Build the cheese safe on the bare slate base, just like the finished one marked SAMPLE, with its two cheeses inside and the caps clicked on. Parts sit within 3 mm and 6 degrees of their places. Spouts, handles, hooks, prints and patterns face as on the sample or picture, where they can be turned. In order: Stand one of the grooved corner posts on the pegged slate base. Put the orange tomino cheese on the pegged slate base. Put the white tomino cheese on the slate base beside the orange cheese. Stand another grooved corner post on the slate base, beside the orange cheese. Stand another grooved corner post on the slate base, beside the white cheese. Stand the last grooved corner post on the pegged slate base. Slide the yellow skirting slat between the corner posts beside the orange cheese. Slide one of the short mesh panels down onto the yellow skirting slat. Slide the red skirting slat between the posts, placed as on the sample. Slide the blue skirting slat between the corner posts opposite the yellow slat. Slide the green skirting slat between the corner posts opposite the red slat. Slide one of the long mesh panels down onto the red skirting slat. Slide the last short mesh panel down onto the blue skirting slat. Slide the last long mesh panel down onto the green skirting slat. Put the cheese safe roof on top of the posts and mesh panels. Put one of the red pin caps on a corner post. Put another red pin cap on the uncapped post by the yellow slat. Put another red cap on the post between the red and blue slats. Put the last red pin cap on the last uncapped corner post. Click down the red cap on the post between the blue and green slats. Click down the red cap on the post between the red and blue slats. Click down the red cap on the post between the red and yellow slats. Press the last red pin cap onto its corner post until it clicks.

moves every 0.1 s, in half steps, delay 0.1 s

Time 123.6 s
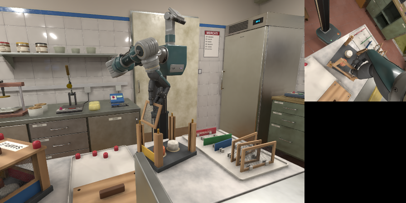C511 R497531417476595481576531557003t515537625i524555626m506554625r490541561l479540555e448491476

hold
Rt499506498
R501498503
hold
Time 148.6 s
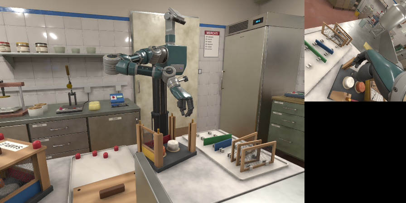C511 R539549442504600495551494414016t515532625i524563625m506562625r490541566l479539560e441486480

R605510505
R603514504
R603522504500502500500
R603530504e600544478
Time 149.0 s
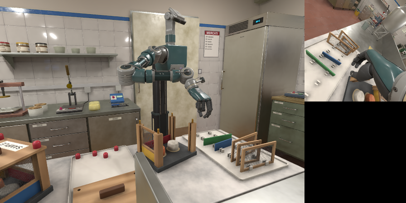C511 R562552443504600496549494413016t515532625i524563625m506562625r490541566l479539560e461501471

R597540505498502499500e594540487
R590548503
R577564504498502499500
R562574505
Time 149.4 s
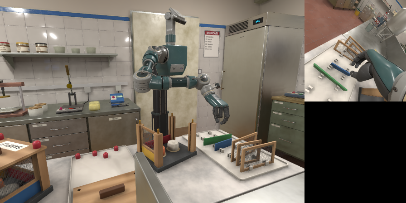C511 R582562443504600496548494413016t515532625i524563625m506562625r490541566l479539560e482511468

R539574505
R520566502
R506548501e514514508
R501530503
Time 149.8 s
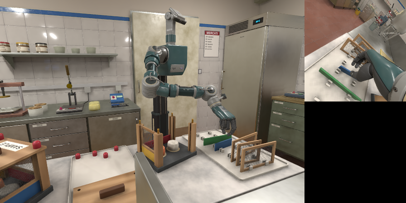C511 R590577443504600496548494412016t515532625i524563625m506562625r490541566l479539560e493519472

R501514503
hold
hold
hold
R499508502
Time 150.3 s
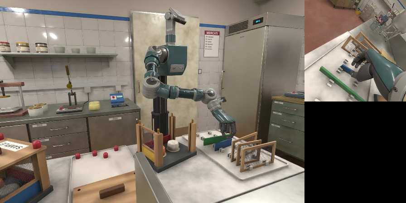C511 R590580443504600495548494412016t515532625i524563625m506562625r490541566l479539560e493520472

R499516502499502502500
R501522503
R503522502500500500500
R501518503
